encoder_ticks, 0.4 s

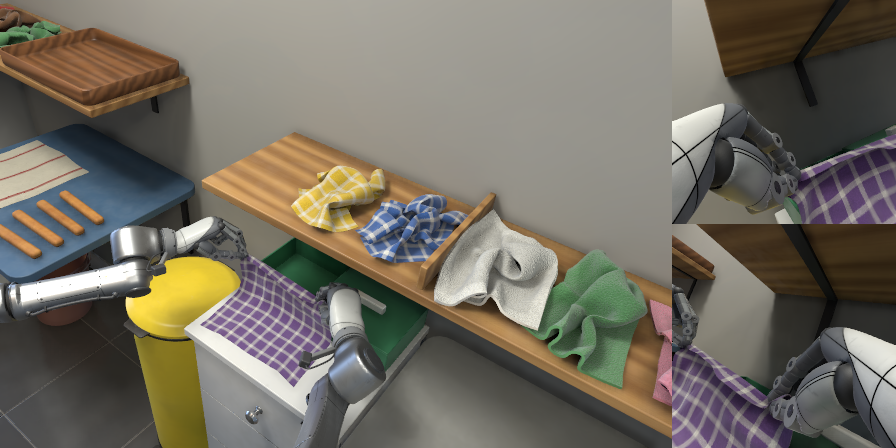R joints 48 30 -65 54 13 26 62, 805 -68 844, 32 67 -67, 60 41 69, 0, tips 18 48 133, 26 59 136, 7 54 134, -11 47 60. L joints 22 23 -27 85 3 -15 44, 771 163 856, 59 -42 -69, -74 6 -67, 0, tips 18 -49 132, 26 -57 135, 5 -54 133, -11 -46 61. Torso joints 725. Base. Camera 211 -571 1637, 62 51 -60, 67 -74 7
2594,2394,1306,2657,2198,2346,2752,0,18,48,133,26,59,136,7,54,134,-11,47,60,2299,2310,1744,3019,2079,1880,2551,0,18,-49,132,26,-57,135,5,-54,133,-11,-46,61,725,0,0,2048

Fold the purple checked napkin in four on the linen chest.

2622,2413,1237,2632,2180,2405,2775,0,19,64,125,23,47,131,6,47,130,-11,46,61,2307,2346,1696,3024,2095,1874,2542,0,19,-64,125,23,-48,131,6,-48,130,-11,-46,61,725,0,0,2048
